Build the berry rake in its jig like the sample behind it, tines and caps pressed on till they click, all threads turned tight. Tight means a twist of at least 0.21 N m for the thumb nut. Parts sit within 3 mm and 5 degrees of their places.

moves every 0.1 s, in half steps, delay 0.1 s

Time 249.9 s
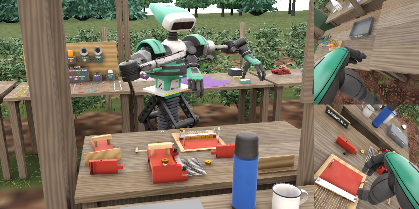C516 R549610651500600500513500401038t515520624i524573625m506573625r490540566l478539559e465580652 L638605728499600500429499571096t515512623i521394624m504394625r487393622l472396602e631574830

R500546500500500502500e509566495 L498546500e506560497
R500540500e509560495 L500540500e506554497
R500540500e507558495 L500540500e506554497
R500538500e507560495 L500538500e506552497
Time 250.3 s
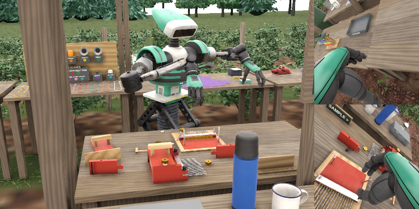C516 R548619652499600500513501401038t515520624i524573625m506573625r490540566l478539559e467592651 L638614728499600500429499571096t515512623i521394624m504394625r487393622l472396602e632586829

R500538500e507558495 L500538500e506552497
R498536500e505548493 L500534500e505552495
R498526502500500498500e505538491 L498526500e507554493
Re505524491 L498514500500502500500e507546493
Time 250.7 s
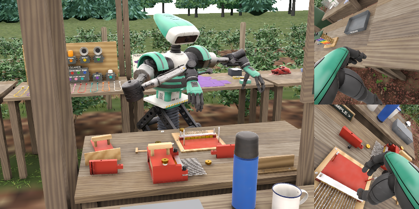C516 R548626652499600500513500401038t515520624i524573625m506573625r490540566l478539559e468602650 L638622728499600500429499571096t515512623i521394624m504394625r487393622l472396602e633596828

L498502500e503526496
hold
hold
hold
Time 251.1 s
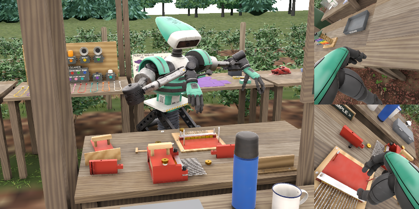C516 R548626652500600500513500401038t515520624i524573625m506573625r490540566l478539559e468603649 L638622728499600500430500571096t515512623i521394624m504394625r487393622l472396602e634599828

hold
B500500499
B500498495
B500494487
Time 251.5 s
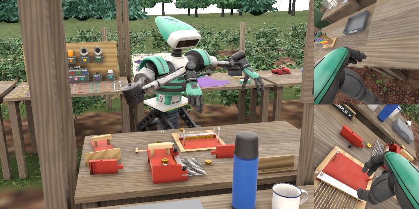C516 R548627652500600500513500401038t515520624i524573625m506573625r490540566l478539559e468603650 L638623728499600500430500572096t515512623i521394624m504394625r487393622l472396602e634599827

B500489478
B500485469
B500482460
B499479452
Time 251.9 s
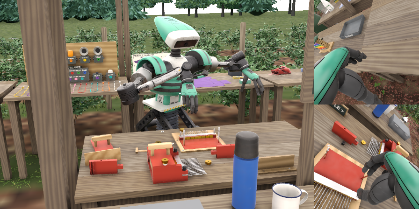C516 R537627647500600500507500400038t515520624i524573625m506573625r490540566l478539559e455603650 L632623717499600500435500576096t515512623i521394624m504394625r487393622l472396602e634599814

B499475445
B499472438
B499469432
B498466426
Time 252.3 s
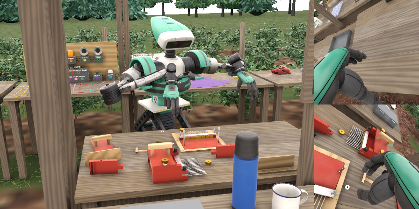C516 R511627639500600500491500400038t515520624i524573625m506573625r490540566l478539559e428603656 L615623694499600500448500585096t515512623i521394624m504394625r487393622l472396602e633599787

B498464421
B497462416
L498498502 B497461414
B497460412
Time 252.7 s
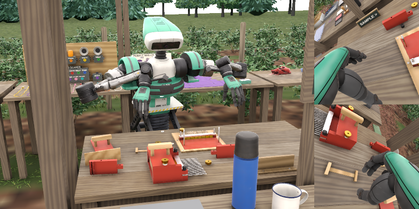C516 R472627635500600500469500405038t515520624i524573625m506573625r490540566l478539559e394603670 L586623665499600500468499595096t515512623i521394624m504394625r487393622l472396602e623599752

B498460410
B497459409
B497459409
B497459411
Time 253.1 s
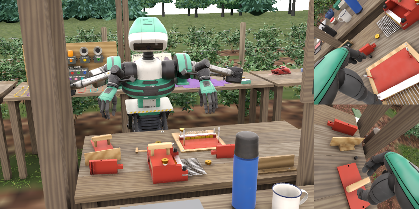C516 R428627641500600500447500415038t515520624i524573625m506573625r490540566l478539559e361603694 L546623641499600501492499600096t515512623i521394624m504394625r487393622l472396602e603599717

B498461413
B498462416
B498464420
B498466425
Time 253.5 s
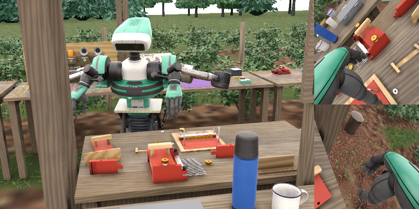C516 R384627659500600500426501433038t515520624i524573625m506573625r490540566l478539559e337603724 L498623628499600501519499598096t515512623i521394624m504394625r487393622l472396602e577599689

B498469430
B498471436
B499474443
B500477451
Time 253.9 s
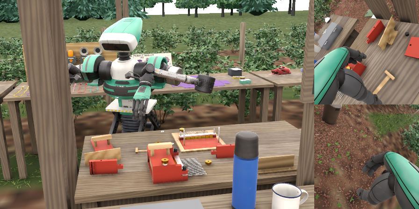C516 R358627678500600500415500447038t515520624i524573625m506573625r490540566l478539559e323603750 L464623627500600501536499593096t515512623i521394624m504394625r487393622l472396602e553599672

B500481459
B500485467
B500489475
B500493484
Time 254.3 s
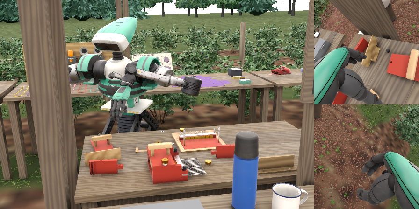C516 R346627689501600500411501455038t515520624i524573625m506573625r490540566l478539559e318603765 L447623629500600501545499589096t515512623i521394624m504394625r487393622l472396602e539599665

hold
hold
hold
hold
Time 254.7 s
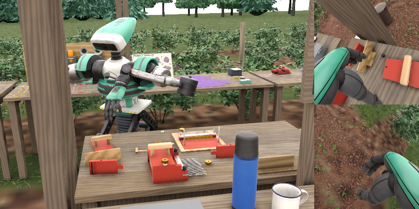C516 R344627691500600500410500457038t515520624i524573625m506573625r490540566l478539559e317604767 L444623629500600501546499589096t515512623i521394624m504394625r487393622l472396602e538599664

hold
hold
hold
Li501500500r500508501l500501501
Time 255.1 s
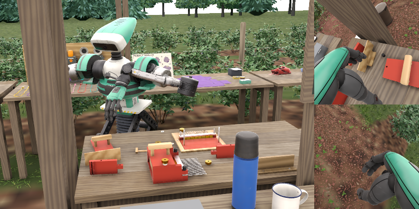C516 R344627691500600500410500457038t515520624i524573625m506573625r490540566l478539559e317604767 L444623629500600501546499589096t515512623i521394624m504394625r487393622l472396602e538599664

Li502500500m501500500r500538496l502520507
Lm502500500r502563471l505552499
Li502500500r502555450l507563471
Lr502528451l505543452
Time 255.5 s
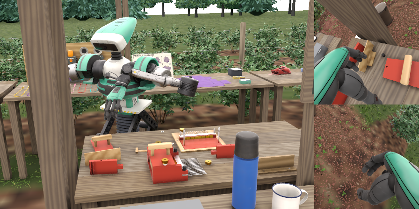C516 R344627691500600500410500457038t515520624i524573625m506573625r490540566l478539559e317604767 L444623629500600501546499589096t515512623i523394624m505394625r488446607l475433608e538599664

Lr501505472l502514460
Ll500500484
Lr500499497l501500498
R490488503500496500500 L500502486500496500500t500495501i500509501m500506500r500500498l501500497
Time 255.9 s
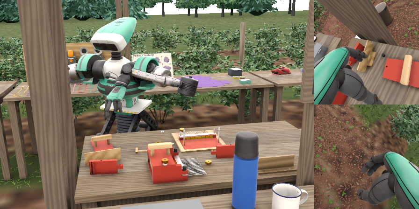C516 R344627691500600500410500457038t515520624i524573625m506573625r490540566l478539559e317604767 L444623629500600501546499589096t515512623i524395624m506394625r490460568l478461563e538599664

R475468507500488500500e495464539 L501510460500490500500t500489501i500514501m500511500
R443460515500474500500e499444589 L501518427500482500500t500489501i500514500m500512500
R406470524500456500500e516432643 L501524397500476498500t500487500i500511500m500512500
R379486534500444500500 L502528377498472498500t500487500i500512500m500512500
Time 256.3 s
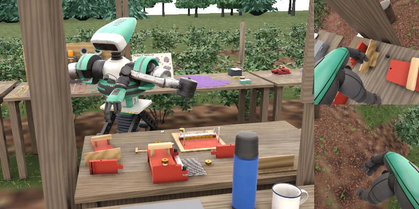C516 R334621694501600501418501442038t515520624i524573625m506573625r490540566l478539559e318595782 L445626616500600501537499593076t515500624i524411625m506407625r490460566l479461560e533602661

R368496537500438500500 L503532369498470498500t500487500i500513500m500512500
R387508531498446500500 L505536368496468501500t500487500i500512500m500512500
R420526520496462501500 L505538366496468501500t500489500i500507500m500512500
R457534510498480500500 L505542368496468501500t500490500i500505500m500510500
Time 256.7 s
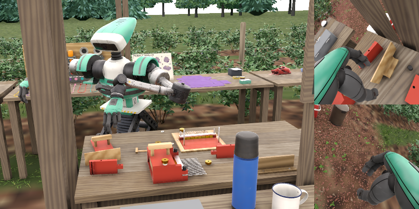C516 R314622699501600501442501419038t515520624i524573625m506573625r490540566l478539559e327582805 L445632594500600501519499598049t515486624i524424625m506420625r490460566l479461560e522608655

R480522505 L504546372498470500500t500498500i500504500m500505500e429510469
L503552395498474498500t500498500m500503500
L503552427496482499500t500497499m500502499
L501542462496490501500t501482496i499508498m500509497r500500498l500499498
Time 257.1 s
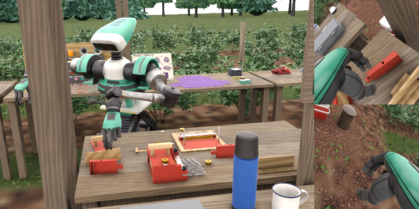C516 R310625700500600500446500416038t515520624i524573625m506573625r490540566l478539559e328582806 L445642571500600502500498600037t515480624i524429625m506428625r490460566l479461560e509610650

L502522486t500499500i500501500m500501500r500500501l500499500
Lt501489498i499506499m500505499r500500499l500500499
Lt499508502i500495501m501496502r500500501l500500501
hold
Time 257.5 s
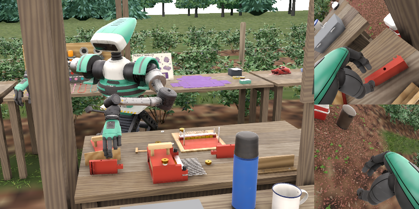C516 R310625700500600500446500416038t515520624i524573625m506573625r490540566l478539559e327581806 L446646568500600500497500600022t516470623i523433625m506433624r490460565l479461559e508611650

L500502498i501495501m500496501
L495520493
L493538489
L493534491
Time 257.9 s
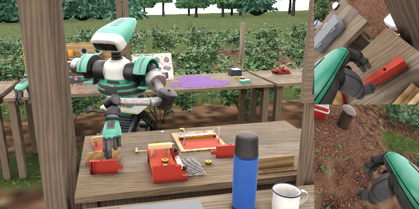C516 R310625700500600500446500416038t515520624i524573625m506573625r490540566l478539559e327582806 L445649567500600500497500600034t515478624i524428626m506429625r490460566l478461559e507612650

hold
hold
hold
hold
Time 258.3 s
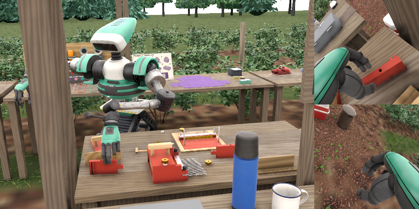C516 R310625700500600500446500416038t515520624i524573625m506573625r490540566l478539559e327582806 L444652566500600500497500600034t515478624i524428626m506429625r490460566l478461559e506613650

L500508502t500496500i500504500m500503500
L500516502t500494500i500506500m500505500
L500520502i500506500
L500516500t500495500i500506500m500505500
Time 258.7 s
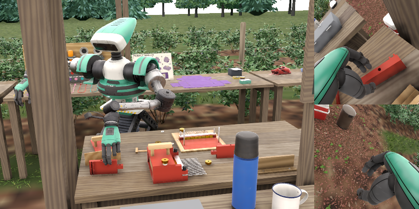C516 R310625700500600500446500416038t515520624i524573625m506573625r490540566l478539559e327582806 L444654566500600500497500600026t515474624i524433626m506432625r490460566l478461559e507614650

L500510500t500496500i500506500m500505500
Lt500496500i500506500m500505500
Lt500496500i500506500m500505500
Lt500496500i500505500m500505500
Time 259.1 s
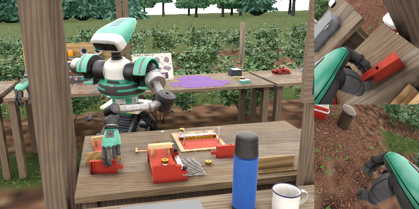C516 R310625700500600500446500416038t515520624i524573625m506573625r490540566l478539559e327582806 L444656566500600500497500600015t515469625i524440626m506439625r490460566l478461559e507614650

Lt500501500i500501499m500505500
Lt501491497i499506498m500503498r500500499l501500499
Lt502480493i498510496m500506496r500500497l500500497
Lt503472489i497513495m500509495l501500497
